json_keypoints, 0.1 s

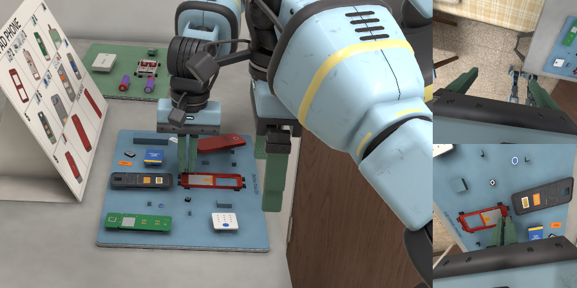R 470 -152 839, 0 -1 -100, 100 -1 0, 6. L 381 300 1076, 0 0 -100, 0 -100 0, 110. Base. Camera 479 1017 1467, -5 -89 -45, -100 2 6
{"right": {"points": [470.7, -150.5, 958.8, 457.2, -151.9, 838.9, 482.9, -152.1, 838.7]}, "left": {"points": [381.4, 300.5, 1195.6, 381.3, 235.4, 1075.6, 381.4, 365.4, 1075.5]}, "base": [0.0, 0.0, 0.000]}

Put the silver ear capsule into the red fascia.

{"right": {"points": [471.5, -150.1, 957.8, 457.8, -151.2, 837.8, 484.4, -151.0, 837.8]}, "left": {"points": [381.3, 300.4, 1195.7, 381.1, 235.3, 1075.8, 381.3, 365.3, 1075.6]}, "base": [-0.1, -0.1, 0.000]}
